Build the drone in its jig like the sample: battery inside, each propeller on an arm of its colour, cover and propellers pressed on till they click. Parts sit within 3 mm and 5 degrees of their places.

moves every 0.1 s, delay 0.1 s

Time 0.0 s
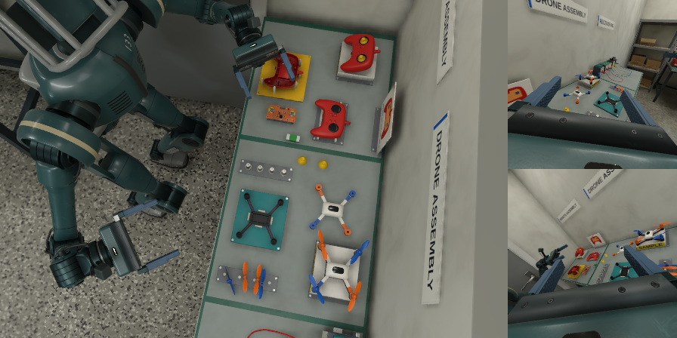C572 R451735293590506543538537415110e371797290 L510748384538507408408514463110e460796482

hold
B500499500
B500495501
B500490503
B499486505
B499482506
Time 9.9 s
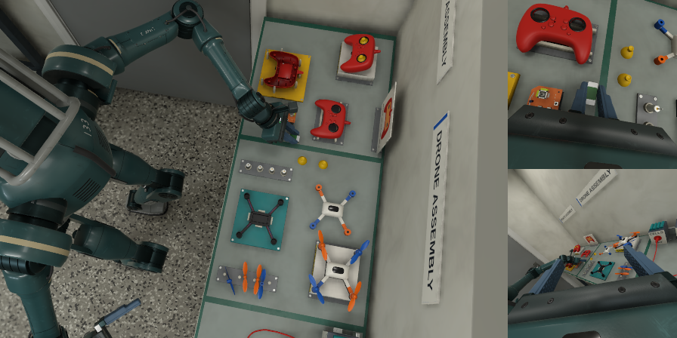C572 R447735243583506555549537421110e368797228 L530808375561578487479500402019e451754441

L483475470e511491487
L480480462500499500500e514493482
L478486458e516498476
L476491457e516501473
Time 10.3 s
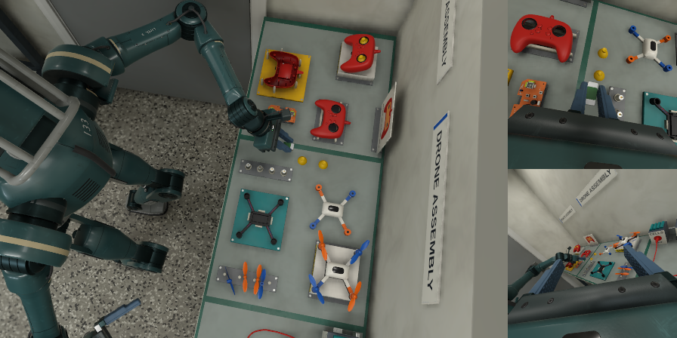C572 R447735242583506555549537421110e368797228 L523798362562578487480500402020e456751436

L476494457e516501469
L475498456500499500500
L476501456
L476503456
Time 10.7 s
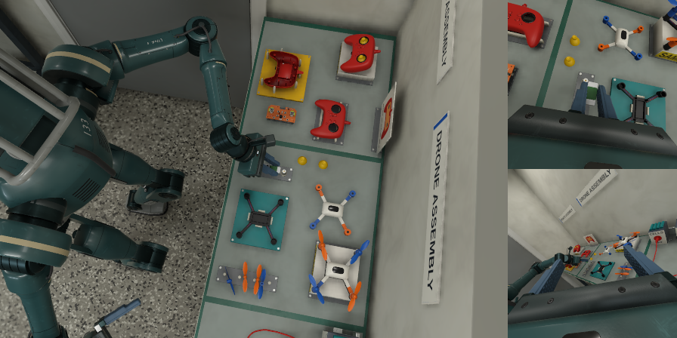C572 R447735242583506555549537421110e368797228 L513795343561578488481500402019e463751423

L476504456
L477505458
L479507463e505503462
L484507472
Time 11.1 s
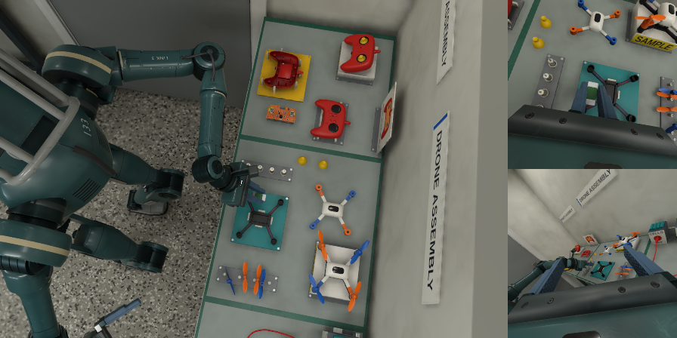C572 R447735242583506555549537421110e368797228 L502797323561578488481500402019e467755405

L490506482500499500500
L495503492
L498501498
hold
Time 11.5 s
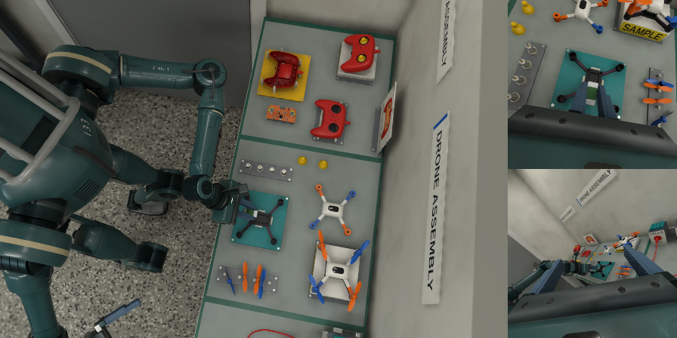C572 R447735242583506555549537421110e368797228 L497799314562578489483500402019e468756395

hold
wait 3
L508503498
L515507496
L516509495
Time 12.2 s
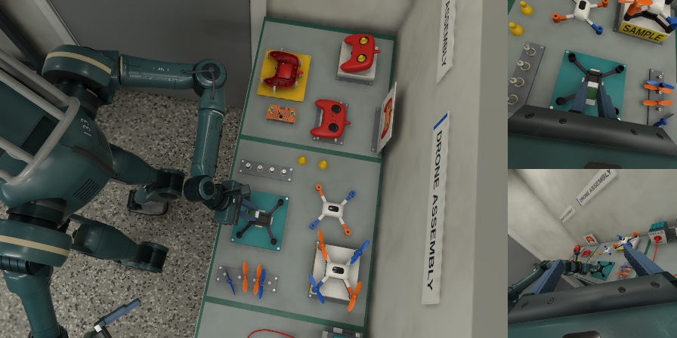C572 R447735242583506555549537421110e368797228 L500800314561578489483500402019e468756395

L514508495500501499500
L509509497
L504510499
L501510499
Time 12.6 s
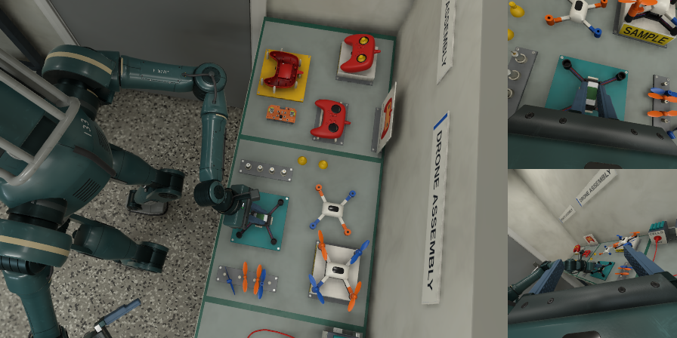C572 R447735242583506555549537421110e368797228 L505805312562578488482500402019e468758393

L500509500
L500505500
hold
hold
L500503501500500501516
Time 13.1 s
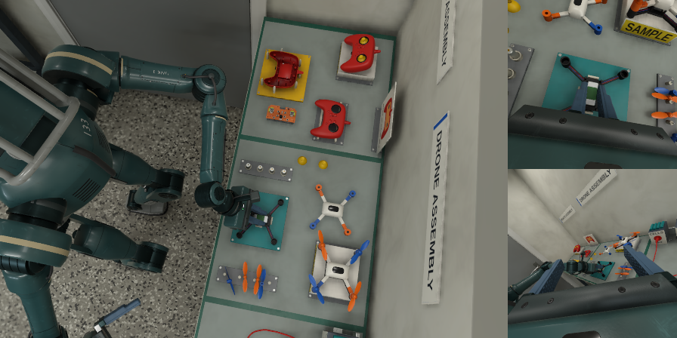C572 R447735243583506555549537421110e368797228 L505807312562577488482500402019e467759393

hold
L500502500
hold
hold
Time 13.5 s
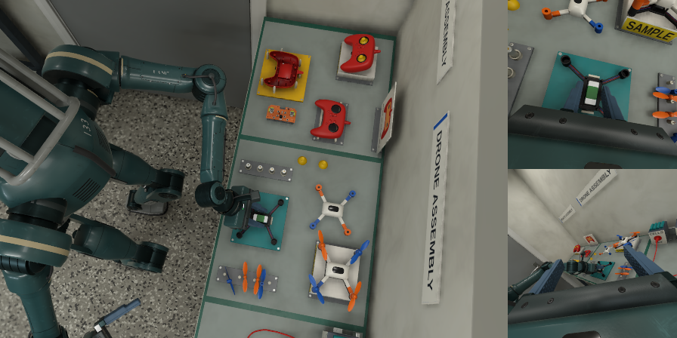C572 R447735243583506555549537421110e368797228 L505808312561578488482500402034e467759393

hold
L501492504
L502483510
L503478523
L503478536
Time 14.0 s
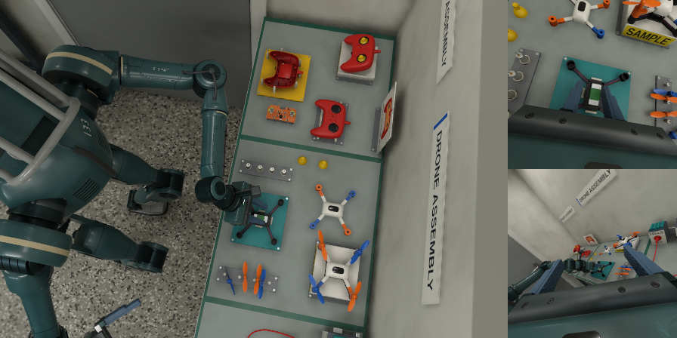C572 R447735242583506555549537421110e368797228 L505803315561578488481499402035e468758396

L505478543
L505480545
L505481545e490485544
L505480545
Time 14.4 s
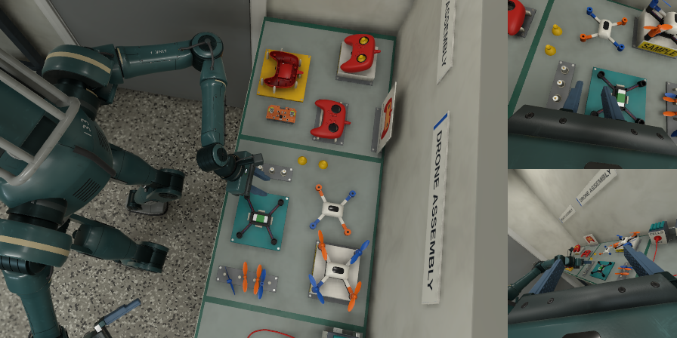C572 R447735242583506555549537422110e368797228 L507793335562578488481499402035e466753413

L505481546
L505481545
L505481545
L505481545
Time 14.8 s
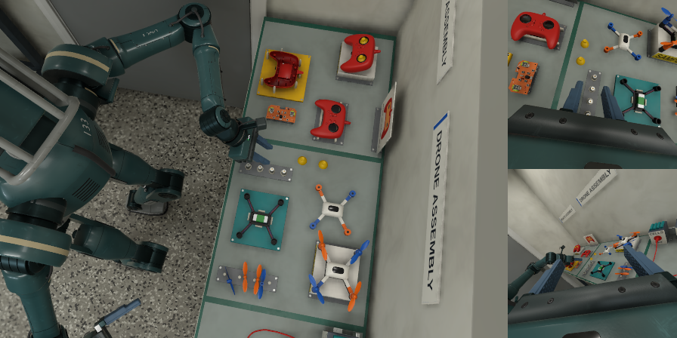C572 R447735242583506555549537421110e368797228 L509784355562578488481499402035e458747432

L505481545
L505481546
L505481545
L505481545
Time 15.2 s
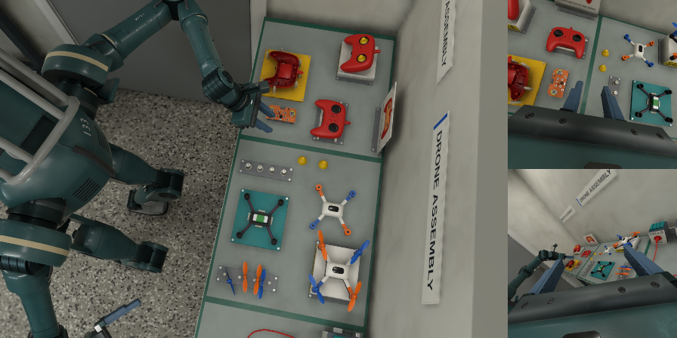C572 R447735242583506555549537421110e368797228 L510776375562578488481499402035e446743448

L505481542
L504484538
L503488529
L503492520
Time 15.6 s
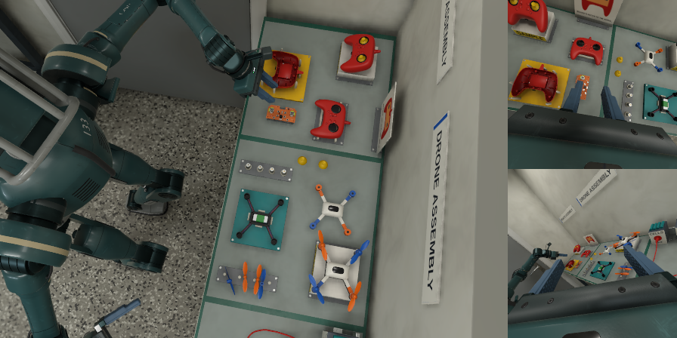C572 R447735242583506555549537421110e368797228 L512768393562578488481499402035e434740458

L502496509
hold
L500500500
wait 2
R501499501500499499500
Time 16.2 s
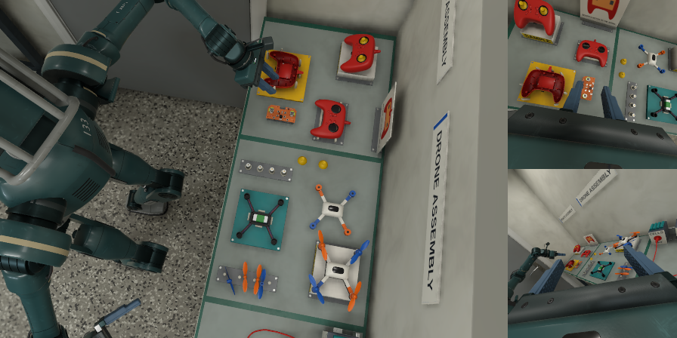C572 R447735242583506555549537421110e368797228 L513766397562578488482500402035e431740460

R502496504501498497500
R503491509502496495500e504501499
R504486513503494493500e506500498 Le500497500
R505481516505492490500e509501500
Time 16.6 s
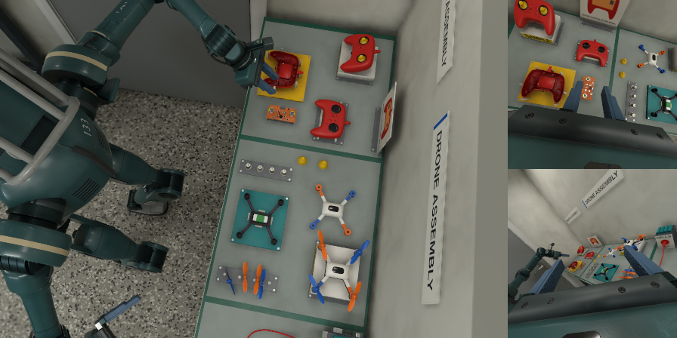C572 R448732245581500559555536425110e369797228 L512767397562578488482500402035e431740460

R505477519506491487500e511502501
R505473522508490485500e514502502
R505469523510489484500e516502502
R504465522513489483500e518501502
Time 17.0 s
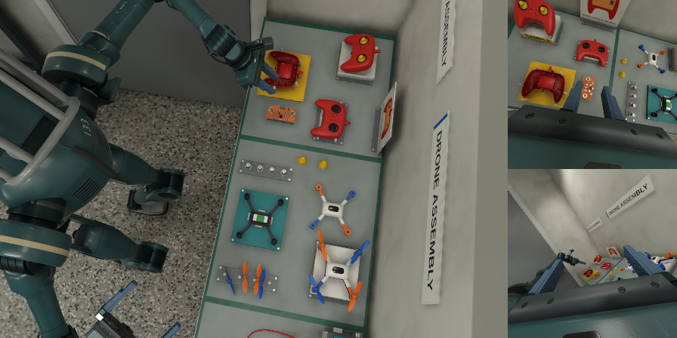C572 R450721254569478569572531438110e374798228 L512766397562578488482500402035e431739460

R503463519516489483500e519501503
R504462517518490484500e521500503
R507462514520491486500e523498504
R510464510522492489500e525497504
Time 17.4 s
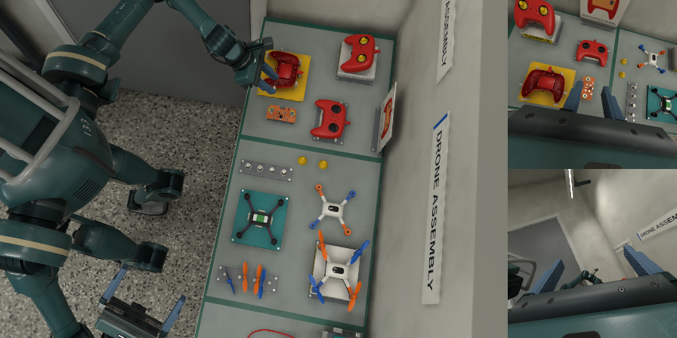C572 R452705262548446569587524458110e383798229 L512766397562578488482500402035e431739460

R515468508523493493500e526497504
R523473508524494498500e526495504
R532480510523496503500e527493505
R540489514520497509500e527492505
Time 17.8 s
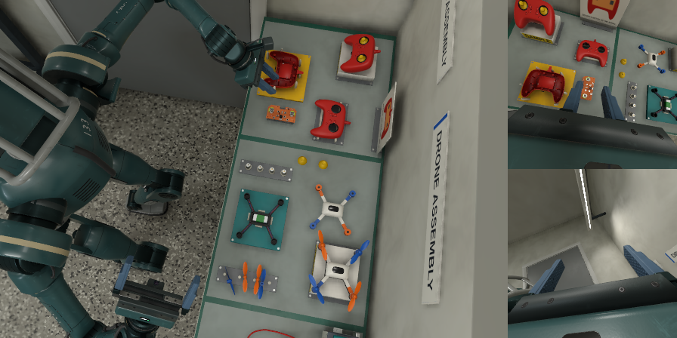C572 R461691266537421549593530477110e395796231 L513766397562578488482500402035e431739460

R546499520517498515500e526490504
R551509529512499520500
R552519540506500523500e527486505
R548524552498501522500e529484507
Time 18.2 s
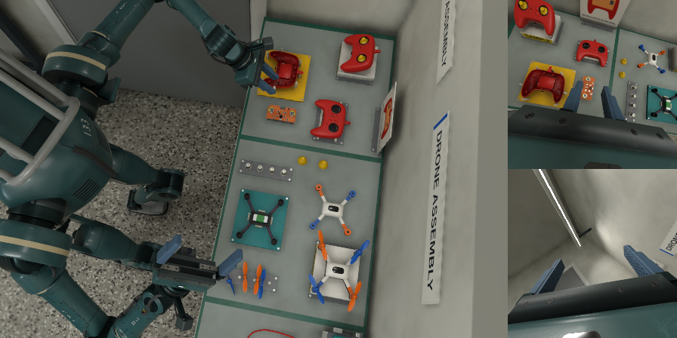C572 R482692278556424533582556489110e407791233 L512766397562578488482500402035e431739460

R540527564489501520500e531481509
R532530571482500519500e532477509
R523535575476499517500e531474509
R514540574472499514500e529473510
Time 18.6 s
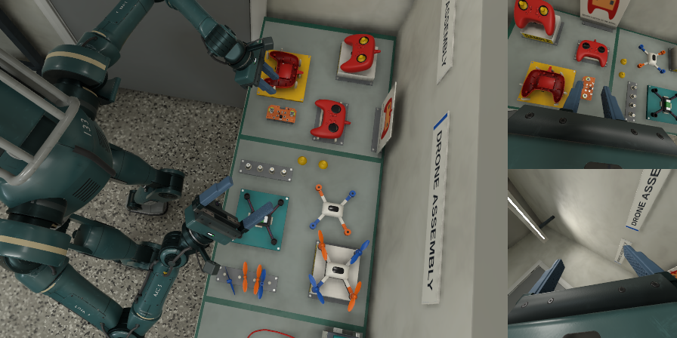C572 R498705307576452544562574475110e421783238 L513766397562578488482500402035e431739460

R507545570469498512500e527472510
R501549563466497510500e524471510
R495551554465496508500e521471509
R492552543465496507500e518472508
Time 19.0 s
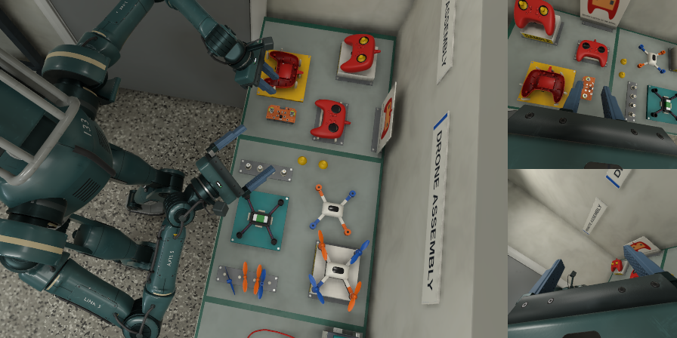C572 R500726337579491561552563442110e433772243 L513766397562578488482500402035e431739460

R491551532466496506500e516473509
R489547523468495505500e513475508
R489543515471495504500
R491538509474496503500
